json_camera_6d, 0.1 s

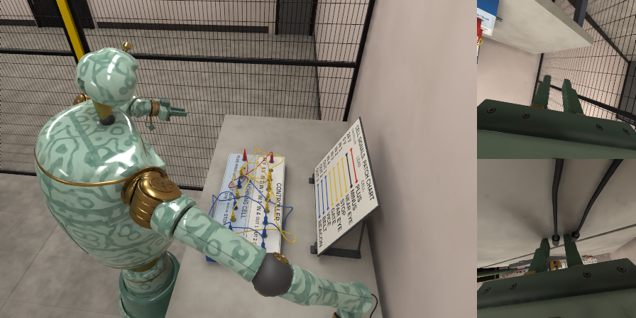R 236 564 874, -32 95 -1, 88 29 -36, 26. L -248 -209 1490, 83 4 56, -43 -59 68, 22. Base. Camera 1024, -2 -74 -67
{"right": {"position": [0.236, 0.564, 0.874], "rotation": [0.342, 0.123, 0.931, 0.884, 0.294, -0.364], "gripper": 0.026}, "left": {"position": [-0.248, -0.209, 1.490], "rotation": [-0.357, 0.804, 0.475, -0.430, -0.593, 0.681], "gripper": 0.022}, "base": [0.000, 0.000, 0.000]}

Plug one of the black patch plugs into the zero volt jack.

{"right": {"position": [0.236, 0.566, 0.875], "rotation": [0.338, 0.119, 0.934, 0.884, 0.300, -0.358], "gripper": 0.000}, "left": {"position": [-0.247, -0.209, 1.489], "rotation": [-0.357, 0.804, 0.475, -0.430, -0.593, 0.681], "gripper": 0.022}, "base": [0.000, 0.000, 0.001]}
